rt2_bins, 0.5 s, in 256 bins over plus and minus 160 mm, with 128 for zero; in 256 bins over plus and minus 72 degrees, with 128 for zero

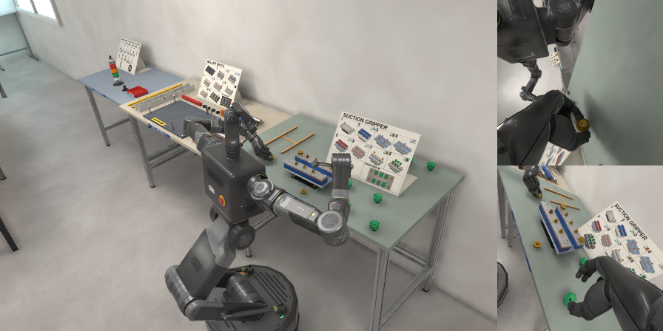R 378 -260 1003, 0 0 -100, 70 71 0, 47, tips 15 16 125, 24 77 126, 6 77 126, -10 40 66, -21 39 59. L 394 290 872, 61 -53 -59, 66 75 1, 12, tips 16 -26 125, 15 -64 126, 6 -44 65, -10 -42 59, -21 -40 53. Base. Camera -577 -1288 2066, 39 74 -55, 85 -52 -11

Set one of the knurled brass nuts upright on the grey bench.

0 128 128 128 128 128 128 131 128 128 128 128 128 128 128 128 128 128 128 128 128 128 128 128 128 124 128 128 128 255 128 129 128 128 127 128 128 128 128 128 128 128 128 128 128 128 128 128
